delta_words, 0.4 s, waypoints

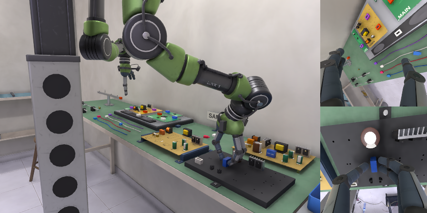R 225 298 647, 0 100 0, 62 0 -78, 22, tips 0 -20 146, 12 19 146, -12 19 147. L -184 120 1264, 9 84 54, -14 55 -83, 126, tips 0 75 145, 12 -74 147, -12 -74 147. Base. Camera 342, 0 19 98, 100 -1 0

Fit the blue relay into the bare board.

R right 0 close 11t500505500i500495500m500493500 L right 0 B500500500
